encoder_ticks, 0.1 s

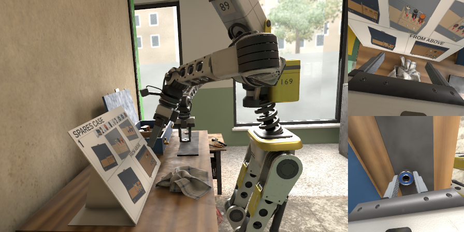R joints 80 55 -110 120 -110 69 -18, 343 -214 21, 0 0 -100, -100 5 0, 38. L joints 116 70 -121 127 72 -65 57, 431 276 181, 42 -2 -91, -5 -100 0, 110. Torso joints 443. Base. Camera 310 1045 403, 7 -98 -19, -100 -5 -6
2957,2679,800,3414,794,2836,1844,38,3366,2850,675,3490,2865,1306,2697,110,443,0,0,2048

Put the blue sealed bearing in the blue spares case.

2966,2683,805,3422,803,2845,1843,30,3366,2851,675,3490,2865,1306,2698,110,443,0,0,2048
